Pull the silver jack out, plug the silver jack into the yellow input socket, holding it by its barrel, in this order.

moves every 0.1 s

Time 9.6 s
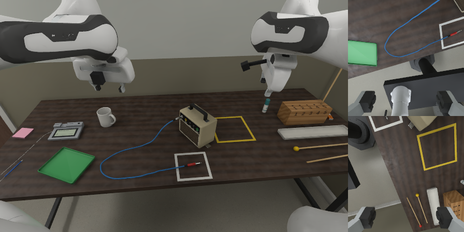C538 R582588406495600505519496598080e578532283 L440585397506600506598496480080e403532279

L500500500500500500460
L503502502501501500500
L509506506503503499500
L519514513506507498500
L530521520509511498500
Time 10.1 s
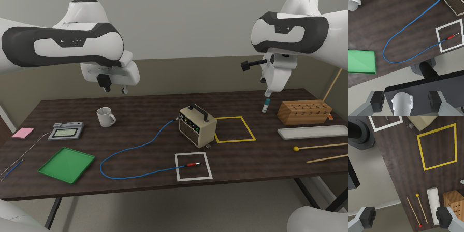C538 R582588406495600505519496598080e578532283 L446590401508599512596496472046e404532280

L538528526512515498500
L542532529515516498500
L543535529516516498500
L543536529517517499500
L542539529517517500500
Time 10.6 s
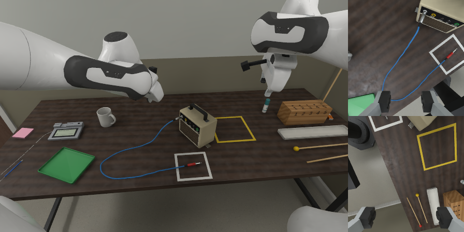C538 R582588406495600506519495598080e578532283 L469608417517592534582506444040e412532295

L540541528518516501500
L539543526518515501500
L537545525518515502500
L533546524518514503500
L530547521518513503500e535527542
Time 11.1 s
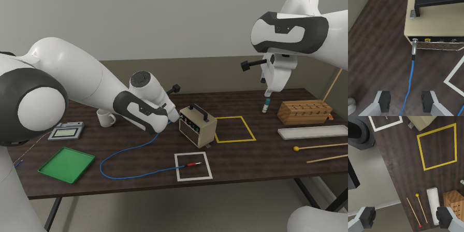C538 R582588406495600506519495598080e578532283 L489632432525579556563531429040e428539317

L524543516516511503500
L518538511512510502500
L514526507510507501500
L506517505507504501500
L504508502
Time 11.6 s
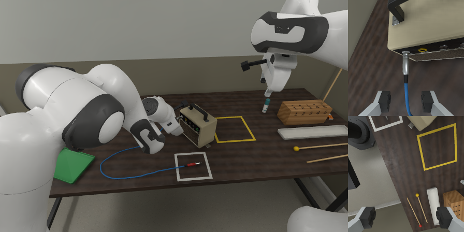C538 R582588406495600505519496598080e578532283 L497647436530569566551547428040e447552327

hold
L500501501
hold
hold
hold
L505507508
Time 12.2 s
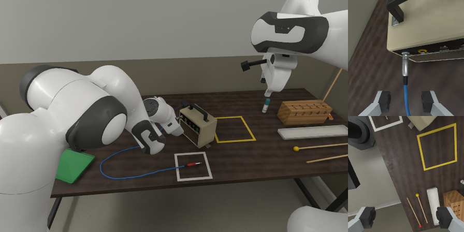C538 R582588406495600505519496598080e578532283 L497648437530569566552547428040e448553328

L510514517
L513519522
L512518521
L509515515
L505510510501501500500
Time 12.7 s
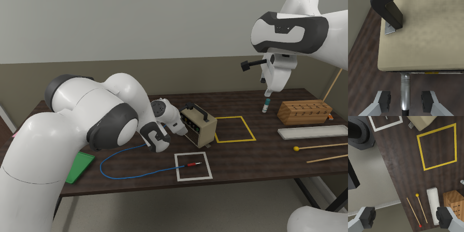C538 R582588406495600506519496598080e578532283 L503657447529569566552546428040e452563336

hold
hold
hold
L500500500
L500500500500500500460
L500500500
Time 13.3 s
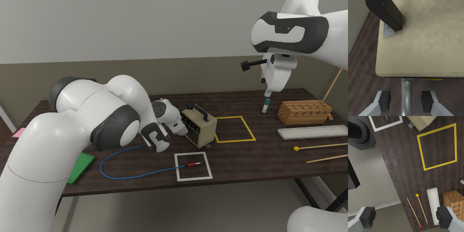C538 R582588406495600505519496598080e578532283 L503657448530568566551547428040e452565338

hold
hold
hold
hold
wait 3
L497500498
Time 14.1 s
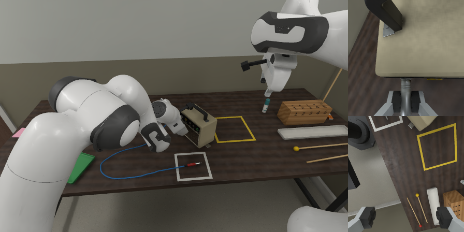C538 R582588406495600505519496598080e578532283 L503657448530568566551547428012e452565338

L494500495
L488500491
L484500489
L483500488
L486500488
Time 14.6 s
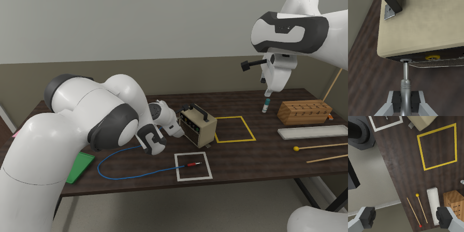C538 R582588406495600505519496598080e578532283 L498658444530568567551547428012e452562335

L494500487
L502500485
L509500485
L513500486
L511500493
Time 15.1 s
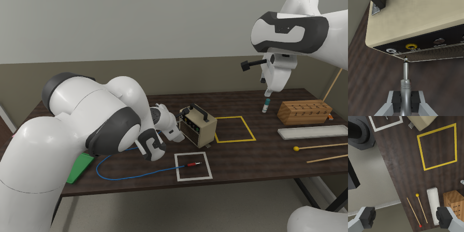C538 R582588406495600505519496598080e578532283 L499658436530568566551547428012e455560330

L506500500
L502500502
hold
hold
hold
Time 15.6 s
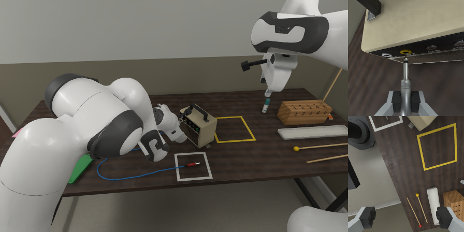C538 R582588406495600505519496598080e578532283 L501658436530568566551547428012e456560329

L503500502
L506500505
L508500506
L509500507
L510500507
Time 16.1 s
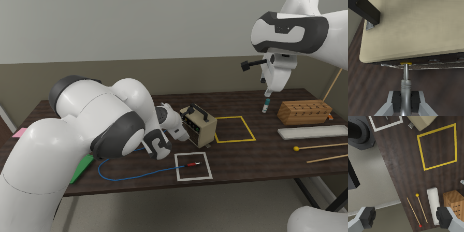C538 R582588406495600506519496598080e578532283 L504658439530569566551547428012e457562330

L509500506
L511499507
L511499507
L510499507
L509500507
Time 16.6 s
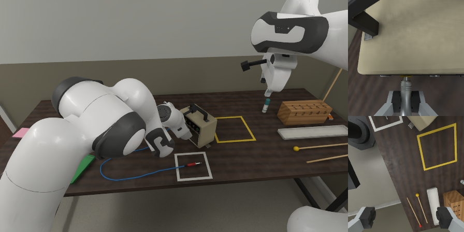C538 R582588406495600506519496598080e578532283 L508658441529569566551547428012e457563332

L507500505
L506500504
hold
hold
L502499501
L499499499
hold
hold
L500500500500500500500
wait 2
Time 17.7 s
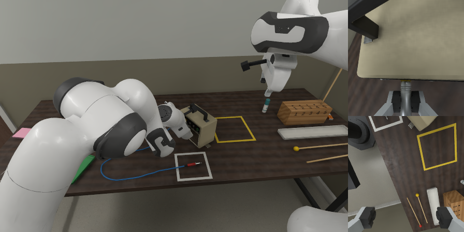C538 R582588406495600505519496598080e578532283 L508658441529569566551547428012e457564332

hold
L500500500500500500520
hold
hold
hold
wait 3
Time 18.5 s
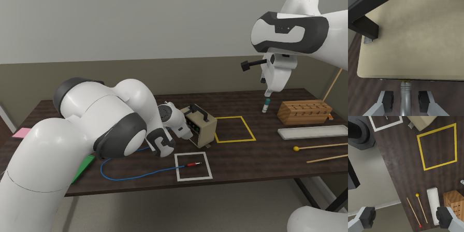C538 R582588406495600505519496598080e578532283 L508658441529569566551547428032e457564332

L498496497
L495492492
L490483488
L485475485
L481468486
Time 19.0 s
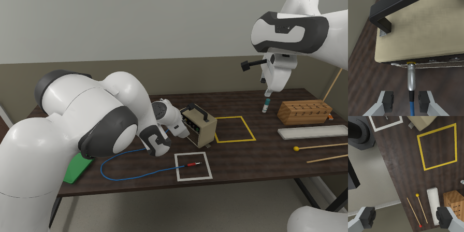C538 R582588406495600505519496598080e578532283 L503649435530568567551547428032e454556327

L480466488
L482472492
L487481495
L493491498
hold
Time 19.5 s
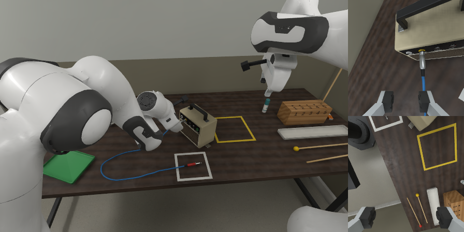C538 R582588406495600505519496598080e578532283 L496638432530569566551547428032e444546320

L500500500
hold
hold
hold
hold
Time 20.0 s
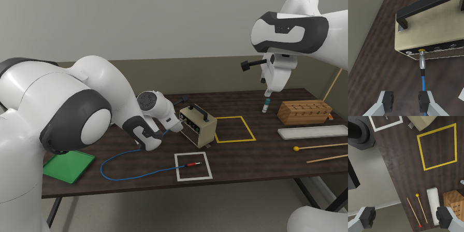C538 R582588406495600505519496598080e578532283 L496638432529569566551547428032e444546320

hold
hold
hold
hold
hold
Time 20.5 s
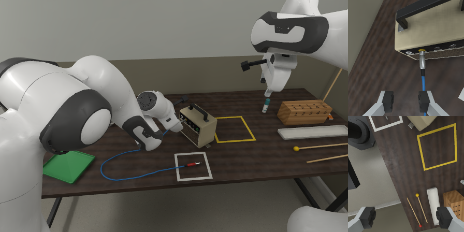C538 R582588406495600505519496598080e578532283 L496638432529569566551547428032e444546320

done
